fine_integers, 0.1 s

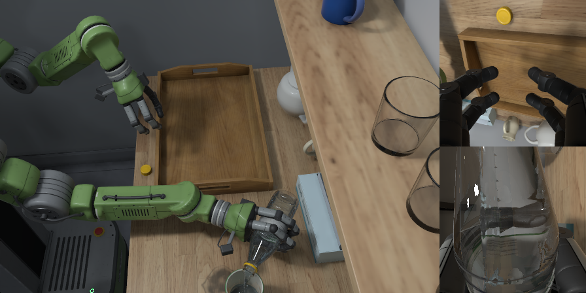R 807 -332 115, 90 -44 -1, -3 -4 -100, 0, tips 18 -8 143, 18 1 142, -18 4 143, -18 -5 143. L 501 6 148, 36 -23 -91, 4 97 -23, 35, tips 19 25 147, 18 -25 146, -18 -25 146, -18 25 146. Camera 644 -718 946, 2 62 -79, 100 -7 -3
80749,-33189,11486,-10113,15263,-15662,0,1840,-764,14337,1842,145,14191,-1842,399,14318,-1842,-519,14299,50149,632,14835,-15,27535,-3279,3469,1880,2545,14678,1842,-2525,14643,-1842,-2510,14647,-1842,2549,14610

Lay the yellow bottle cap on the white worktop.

80827,-33170,11629,-10037,15341,-15547,0,1840,1848,12654,1842,-3238,11509,-1842,-3314,11504,-1842,3175,11504,50112,627,14856,-15,27531,-3284,3461,1878,2543,14683,1842,-2596,14644,-1842,-2557,14645,-1842,2560,14605
